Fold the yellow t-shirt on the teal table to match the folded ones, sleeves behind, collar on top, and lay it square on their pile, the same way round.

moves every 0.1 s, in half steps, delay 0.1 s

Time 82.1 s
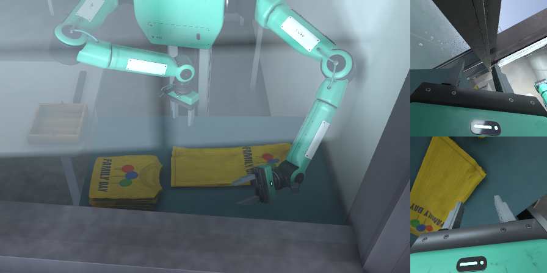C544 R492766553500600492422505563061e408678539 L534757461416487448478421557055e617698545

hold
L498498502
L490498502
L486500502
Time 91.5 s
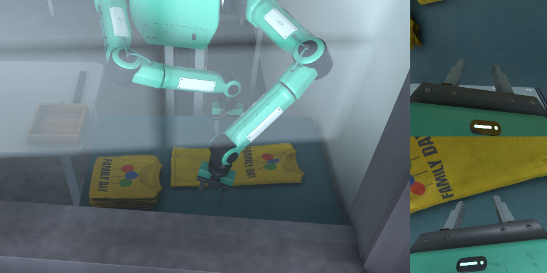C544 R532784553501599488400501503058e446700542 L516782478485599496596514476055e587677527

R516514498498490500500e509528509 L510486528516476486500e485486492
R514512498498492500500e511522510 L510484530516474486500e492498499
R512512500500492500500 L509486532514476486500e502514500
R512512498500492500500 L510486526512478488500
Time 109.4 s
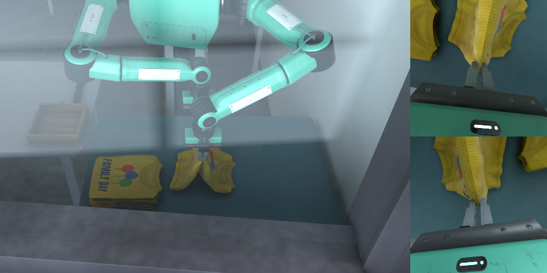C544 R505760541501599490400500493008e414694539 L508760501499599511600500506006e590671528

R474464486 L472462486
R472466484 L474464484
R474468484 L472466484500502500500
R474468484 L472468484
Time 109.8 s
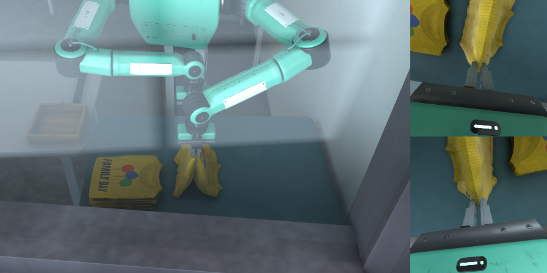C544 R500753538501599490400500494008e408690539 L503752497499599511600500506006e585668526

R476470484 L474470484
R476472484500502500500 L476472486
R476474484 L476474484
R476476482 L476474482498502500500
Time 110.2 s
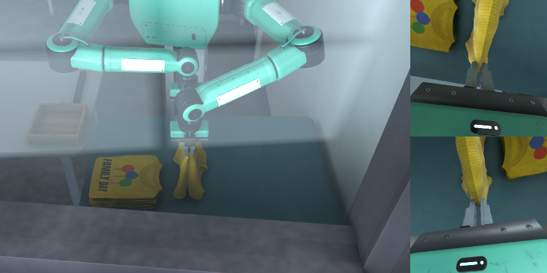C544 R496747534501599490400500495008e403686539 L498747494499599511600500506006e580666525

R476478482 L476476482
R478478485 L478478485
R480480485 L480480485
R482482485 L482482485
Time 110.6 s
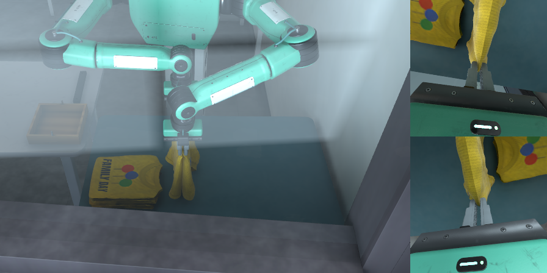C544 R491742530501599490400500495008e399683540 L493742490500599510600500505006e576665523

R484484487 L482482487e475492494
R486484488 L483484489
R485486490500502500500 L485486490
R491490495 L491490493
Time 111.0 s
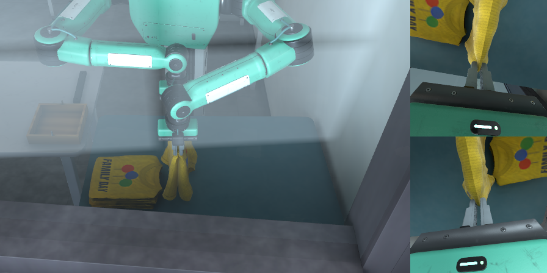C544 R488739527501599490400500495008e396681541 L490739487500599510600500505006e571663522

hold
L500498502
hold
hold
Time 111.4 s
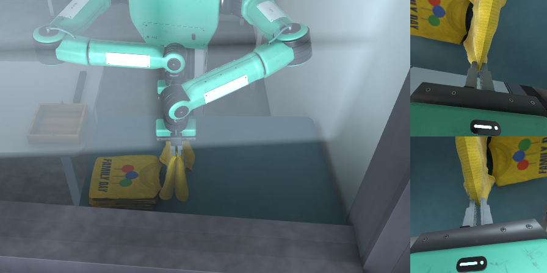C544 R487739526501599490400500496008e395680541 L489739486500599510600500505006e570663522

R500500502
hold
R502500502
hold
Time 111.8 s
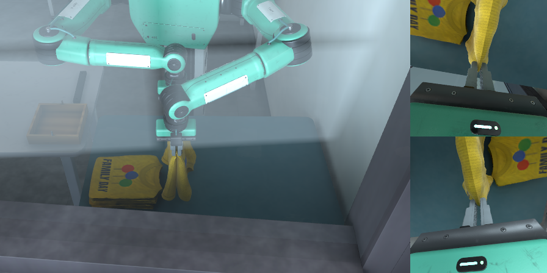C544 R487739526501599490400500496008e395680541 L489739486500599510600500505006e570663522

hold
hold
hold
hold
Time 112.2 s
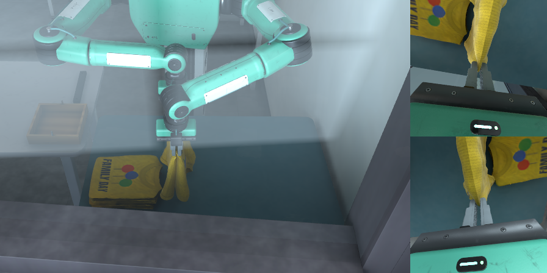C544 R488739526501599490400500496008e395680541 L489739486500599510600500505006e570663522

hold
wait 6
L500496502
Re500506500 Le496506499
Re500508500 Le496510499
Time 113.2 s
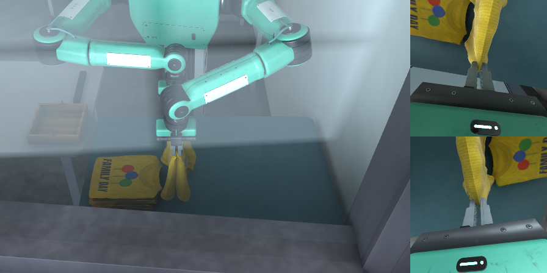C544 R487739526501599490400500496008e395680541 L489738486500599510600500505006e570663522

R500496502e500512500 Le498514502
Re500514500 Le498516502
Re500516500 Le498520502
Re500516500 Le498522502
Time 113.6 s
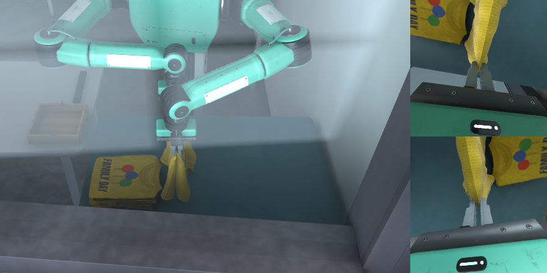C544 R488739526501599490400500496008e395683541 L489739486500599510600500505006e570665523

Re500520500 Le498524502
R498498502e500520500 Le498524502
Re500518500 Le496522501
Re500518500 Le495522503
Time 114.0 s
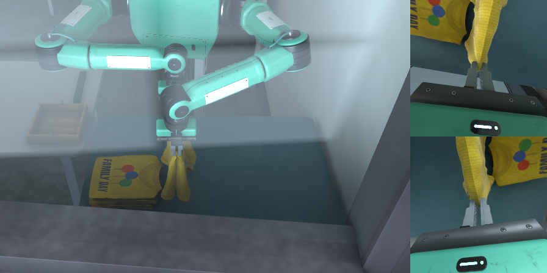C544 R487739526501599490400500496008e395686541 L489739486500599510600500505006e571669523

Re502520500 Le495526503
Re502522500 Le495528503
R500498502e502522500 Le495526503
Re502518500 Le496520501
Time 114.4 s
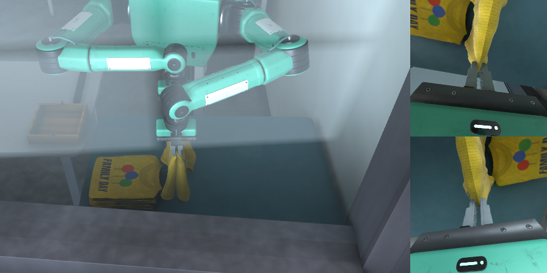C544 R487739526501599490400500496008e395690541 L489739486500599510600500505006e571673524

Re502512500 Le494516499
R498500502
hold
hold
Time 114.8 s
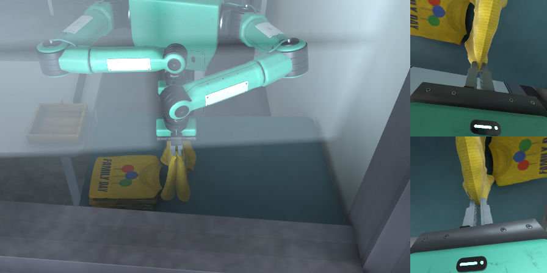C544 R487739526501599490400500496008e395692541 L489738486500599510600500505006e571676525

R499500504
hold
L500500502
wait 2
R502498502 L502498502 B500500499
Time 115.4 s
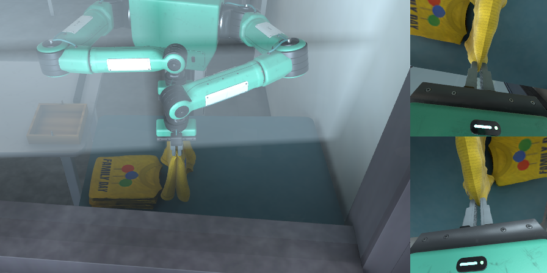C544 R487739526501599490400500496008e395692541 L489739486500599510600500505006e571676525

R504498503500498500500 L506498503 B500500497
R508498503 L510498503500498500500 B500500495
R510498501498498500500 L514498504 B500500494
R514498502498496500500 L518498503500496500500 B500500492
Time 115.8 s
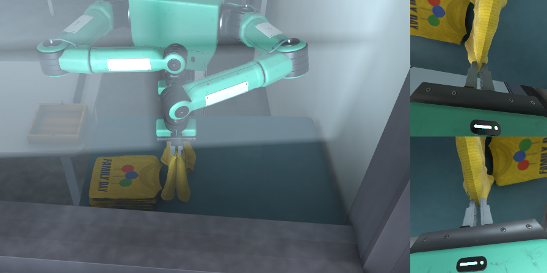C544 R488739526501600490400500496008e395692542 L489739486500599510600500505006e571676524

R516498502500496500500 L524498503500496500500 B500500490
R518498502500496500500 L526498503500496500500 B500500488
R522498503500494500500 L530498504500496500500 B500500486
R524500503500494500500 L532498504500494500500 B500500485
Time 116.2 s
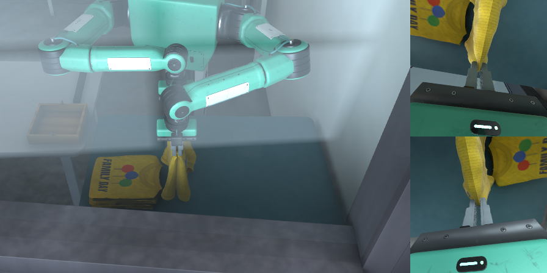C544 R488739526501599490400500495008e396692544 L489739486500599510600500504006e572676523

R526500503500494500500 L536498504500494500500 B500500484
R530498503500492500500 L540498504500492500500 B500500482
R532498503498492500500 L542498503500492500500 B500500480
R534498504498492500500 L544498503500492500500 B500500479
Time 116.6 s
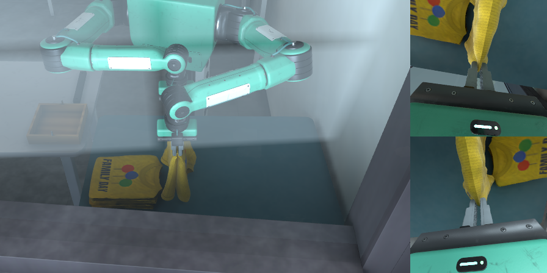C544 R488739526500600490400500495008e396692546 L490739486499599510600500505006e573676521

R532498504500492500500 L546498504500492500500 B500500479
R536498503500490500500 L548498506500492498500 B500500478
R538498503500490498500 L552498505500492498500 B500500477
R538498504500490498500 L552498504500490500500 B500500476
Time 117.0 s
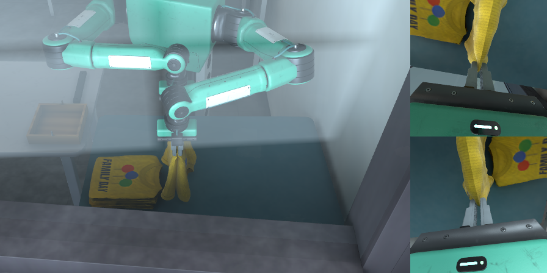C544 R488739526500599490400500495008e397691550 L490739486500599510600500505006e575677519

R538498506500490500500 L554496503500490500500 B500500475
R540498505498490500500 L554496504500490500500e543500519 B500500475
R542498504498490500500 L554496505500490500500 B500500474
R540496503500490500500 L555498506500490500500 B500500474
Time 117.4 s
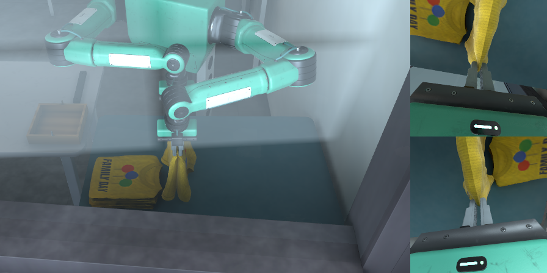C544 R488739526500599490400500495008e398691555 L490739486499599510600500505006e576677516

R540496503500490500500 L555498505500490500500 B500500474
R541498504500490498500 L555498504500490500500 B500500475
R541498503500490498500 L555498503500490500500 B500500475
R539498505500490500500 L553498505500490500500 B500500475
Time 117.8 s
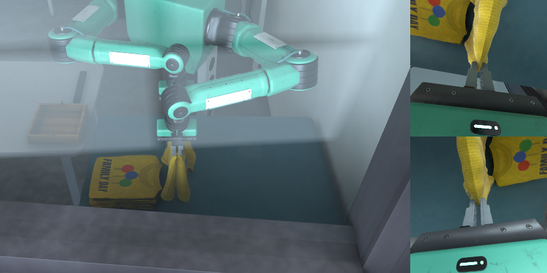C544 R488739526501599490400500495008e399691559 L490739486499599510600500505006e577679514

R539498504498490500500 L554498506500492498500 B500500476
R537498504498490500500 L552496505500492498500 B500500477
R537498503500492500500 L550496504500492500500 B500500477
R534498505500492500500 L546498505500492500500 B500500478
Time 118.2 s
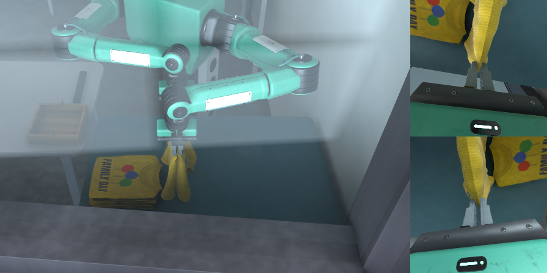C544 R488739526500599490400500495008e401691564 L490739486500599510600500505006e577681512

R534498504500492498500 L544498504500492500500e535504519 B500500479
R532498502500492498500 L542498504500492500500 B500500480
R530498503500492500500 L540496504500492500500 B500500482
R526496503498494501500 L537498504500494500500 B500500483
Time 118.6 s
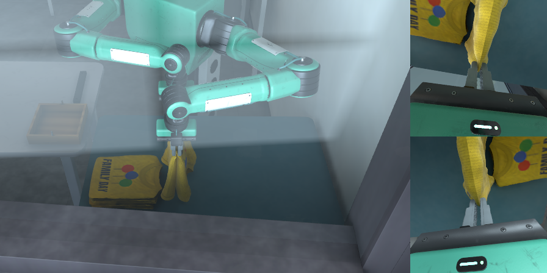C544 R488739526501599490400500495008e402691567 L489739486499599510600500505006e578682511

R524498505498494501500 L535498504500494500500 B500500485
R522498504500494500500 L530498503500494500500 B500500486
R520498504 L524496503 B500500488
R516498503500496500500 L522496503500496500500 B500500489
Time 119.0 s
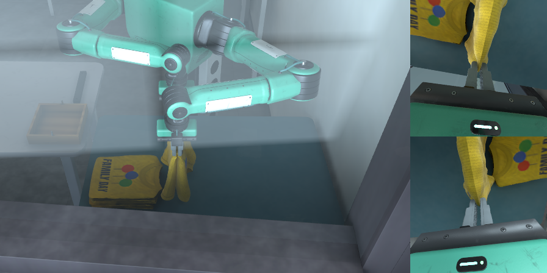C544 R488739526500599490400500495008e403691570 L489739486499599510600500505006e578685510

R513498502 L518496504 B500500491
R511498502 L514498504 B500500493
R508498504499498498500 L510498503500498500500 B500500495
R504498505 L508498504 B500500496
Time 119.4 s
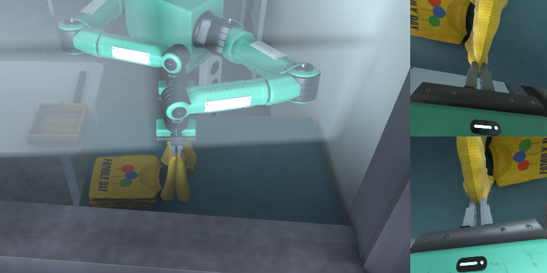C544 R488739526500599490400500496008e404691572 L489739486499599510600500504006e578686509

R501498504500498500500
hold
hold
hold
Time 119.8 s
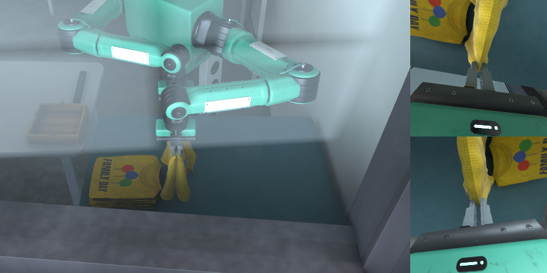C544 R487739526501599490400500495008e404691572 L489739486499599510600500504006e578686509

hold
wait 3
R497502503 L497502503
R495506504 L495506504
R493508505 L493508505
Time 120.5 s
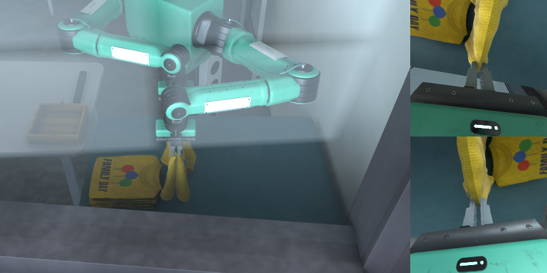C544 R487740526501599490400500495008e403691572 L489739486499599510600500505006e578686509

R491508505 L493508505
R491508503 L491508503
R489508504 L489510504
R489508504 L487508505
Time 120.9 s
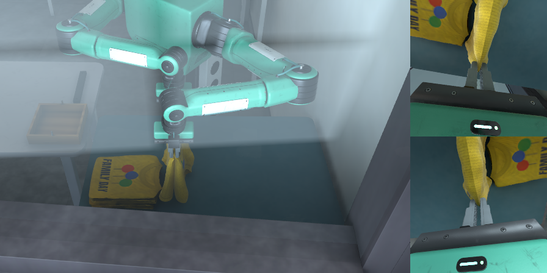C544 R485742526501599490400500495008e402692573 L487741486499599510600500505006e577687508

R487508505 L487508505
R484506504 L486506503499500498500
R481504505499500498500 L484506504499500496500
R479504506499500496500 L478504504501500496500
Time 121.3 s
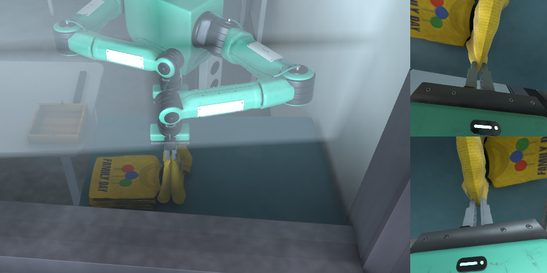C544 R482744527501599490400500495008e399693573 L484744486500599510600499505006e574686507

R476504505500500494500 L474502505501500496500
R473504501 L474502503501500496500
R473504501501500496500 L473504501
R473504501501500496500 L471504502501500496500
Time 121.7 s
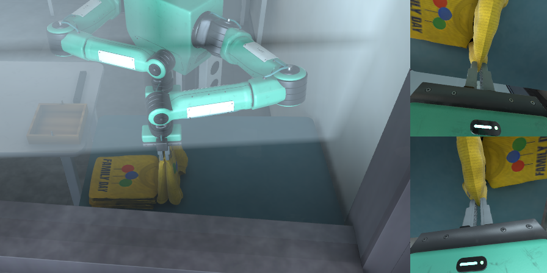C544 R477745527504599490400504495008e393695575 L479745486503599511600496505006e568685504

R471504502501500496500 L471504502
R469506503501502496500 L471504502498502494500
R471506502500502494500 L473506501500502494500
R474508503499500492500 L474508503500500494500
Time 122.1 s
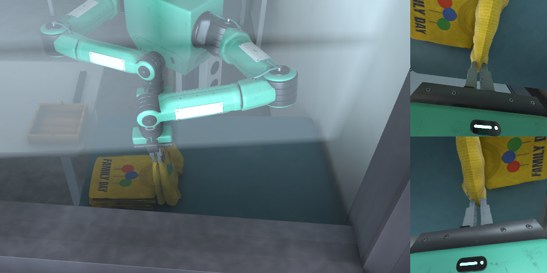C544 R471746527507599490400507496008e387698577 L473746486507599510600493504006e561684501

R474510503499500492500 L474510503500500494500
R475514503500500494500 L475512503499500492500
R475514501500500494500 L475514503501500491500e451494488
R475514503501500491500 L475514501501500491500e453496489
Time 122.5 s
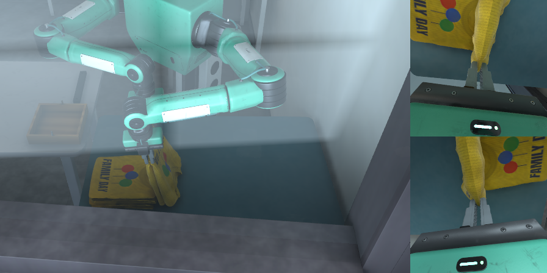C544 R466749526513599490401512496008e381701580 L468749486512599511599487505006e553683499

R474516503501500491500 L474514503499500492500e454494491
R474516503499500492500 L474516503499500492500e454500491
R474516503499500492500 L474516503499500492500
R474518503501500491500 L475516501499500492500
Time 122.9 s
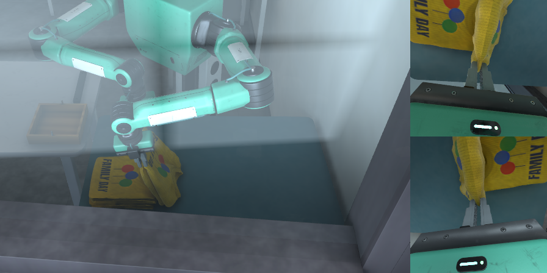C544 R461753526519598490402518496008e375706584 L462753486518598511598481505006e544682497

R475518501501500491500 L474518503499500492500
R473518501499500492500 L474518503501500491500
R474516503499500492500 L471516502501502491500
R471518502500500489500 L471516502501502491500
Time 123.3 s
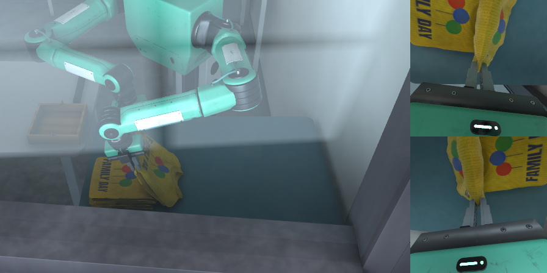C544 R455757526525596490403524496008e369711588 L457757486524596512597475505006e535683495

R471518502500500489500 L471518502500500489500
R471520502500500489500 L473520501500500489500
R474520503500500489500 L473518501498500490500
R472520504500500489500 L474520503498500490500
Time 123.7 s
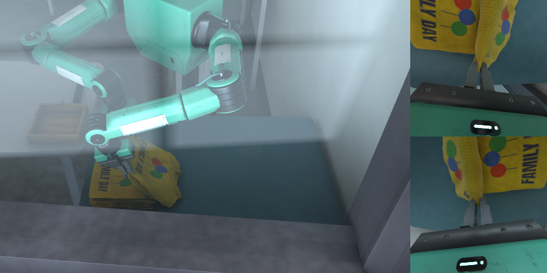C544 R449761526532594491405532496008e364716593 L451761486531594512595468504006e524684495

R471518502500500489500 L471518502500500489500
R471518502500500489500 L471518502500500489500
R471518502501500491500 L473518501500500489500
R474518503501500491500 L474518503498500490500
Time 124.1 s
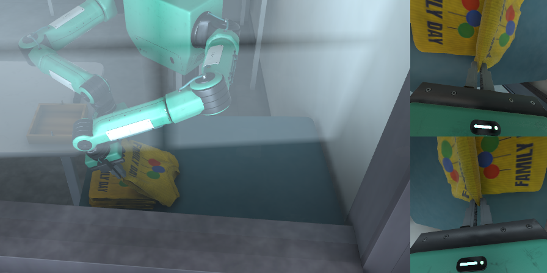C544 R443766526539592491408539496008e359722598 L445766486538592512592461504006e513687495

R475518501500500489500 L474518503498500490500
R475518503500500489500 L475516503500500489500
R474518503499502492500 L475516501501500491500
R477516502499500492500 L477516502501500491500
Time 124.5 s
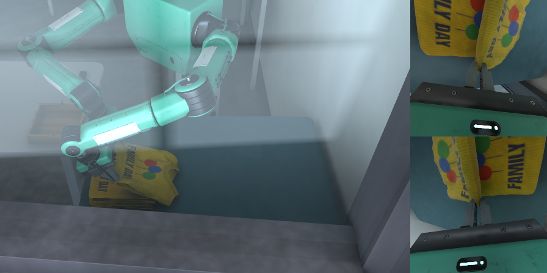C544 R438770526546589492411545496008e356727603 L440770486545589513589454504006e503690497

R477514502499500492500 L477514502499500492500
R477514502501500491500 L479514501499500492500
R477514502501500491500 L480514503499500492500
R479514501499500492500 L480514503499500492500
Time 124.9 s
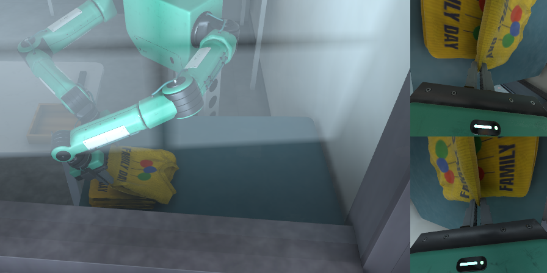C544 R433773526551586492414551496008e353731607 L435773486550586513586449504006e494694499

R482514502499500492500 L480512503499500492500
R482514502500500494495 L482512502501500491500
R482510502500500494500 L482510502501502491500
R484510502502500493500 L484510502500502494500
